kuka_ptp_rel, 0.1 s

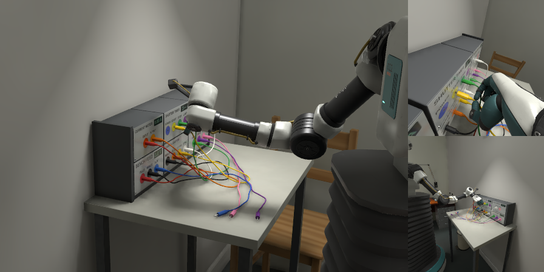R joints 24 29 75 -23 -87 108, 484 -593 140, 37 -28 -89, -37 -92 14, 0, tips 17 36 107, 19 52 108, 6 44 74, -10 40 66, -21 39 60. Torso joints 439. Base. Camera 393 963 621, 3 -95 -30, -100 -4 2

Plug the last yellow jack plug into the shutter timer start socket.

SET_thumb({thumb_x 0.3, thumb_y 2.2, thumb_z -0.4})
SET_index({index_x -0.3, index_y -2.1, index_z -0.7})
